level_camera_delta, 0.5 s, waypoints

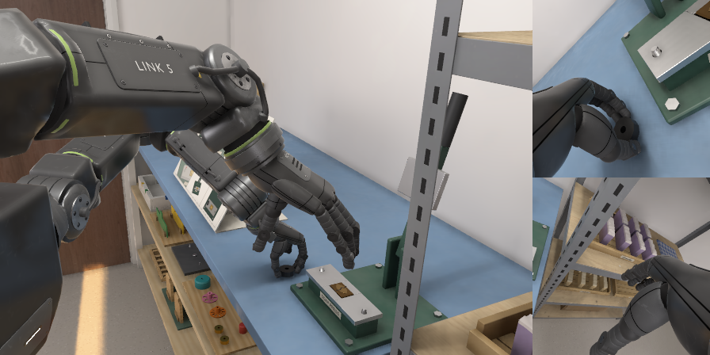R 44 266 467, 0 100 0, 99 0 -14, 81, tips 13 -10 103, 18 89 104, 3 90 105, -11 90 102, -24 88 86. L 49 517 821, 0 100 -1, -85 -1 -52, 29, tips 13 -16 105, 20 -57 105, 6 -59 106, -9 -36 47, -18 -35 42. Base. Camera 532, 0 36 93, 100 -1 0

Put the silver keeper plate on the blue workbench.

R500500500500500500500 L517426477500506500543t500522499i500475500m499476499r500503506l501502507 B500500500
